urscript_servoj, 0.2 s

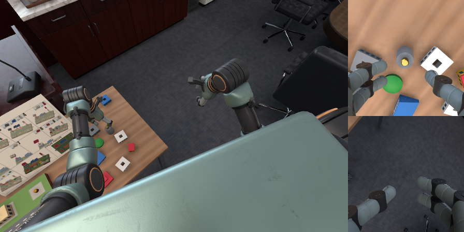R joints -6 17 140 15 -104 43, 425 -267 304, 45 0 -89, 77 -50 39, 27, tips 0 -23 145, 12 22 146, -12 22 146. L joints 26 -7 67 -6 -92 53, 556 175 113, 1 -1 -100, -64 -77 0, 50, tips 0 34 145, 12 -33 147, -12 -33 147. Torso joints 888. Base. Camera 113 -25 830, 43 -18 -89, -38 -92 0
servoj([-0.1105, 0.2950, 2.4351, 0.2541, -1.8220, 0.7574]) # right
rq_move(200) # right
set_thumb([0.000, -0.023, 0.145]) # right
set_index([0.012, 0.022, 0.146]) # right
set_middle([-0.012, 0.022, 0.146]) # right
servoj([0.4499, -0.1264, 1.1634, -0.1035, -1.6051, 0.9240]) # left
rq_move(153) # left
set_thumb([0.000, 0.034, 0.145]) # left
set_index([0.012, -0.033, 0.147]) # left
set_middle([-0.012, -0.033, 0.147]) # left
set_torso([0.888])
set_base([0.000, 0.000, 0.0000])

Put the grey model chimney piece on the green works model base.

servoj([-0.1111, 0.2961, 2.4354, 0.2550, -1.8217, 0.7582]) # right
servoj([0.4629, -0.1261, 1.0767, -0.1141, -1.5383, 0.9246]) # left
rq_move(154) # left
set_thumb([0.000, 0.035, 0.145]) # left
set_base([0.000, 0.000, -0.0002])
